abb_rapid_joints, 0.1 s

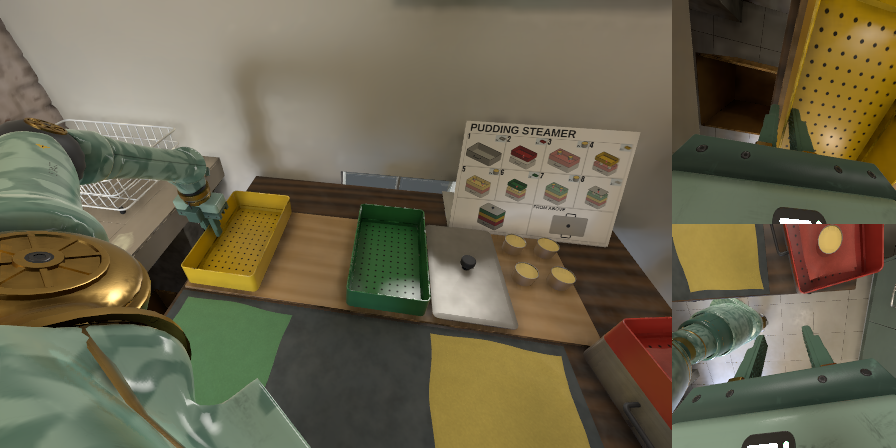R joints 81 75 -64 124 128 -111 40, 404 -316 1040, 11 13 -99, 70 -71 -1, 50. L joints 67 87 -98 63 124 -58 21, 312 707 817, 8 5 -100, 58 -82 0, 15. Torso joints 328. Base. Head 45 42. Camera 129 59 1371, 52 53 -67, 71 -71 0
T_ROB_R: MoveAbsJ [81.0,74.8,-63.9,124.5,128.2,-111.0,40.3], vmax, fine, tool0;
T_ROB_R: g_MoveTo 49.7;
T_ROB_L: MoveAbsJ [66.5,87.4,-98.3,63.3,123.8,-58.1,21.0], vmax, fine, tool0;
T_ROB_L: g_MoveTo 15.1;
Set_torso [328.0];
Set_base [0.0,0.0,0.0];
Set_head [45.0,42.0];

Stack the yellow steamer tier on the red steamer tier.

T_ROB_L: MoveAbsJ [66.1,87.2,-98.4,63.3,123.8,-57.4,20.8], vmax, fine, tool0;
Set_base [0.0,0.1,0.0];
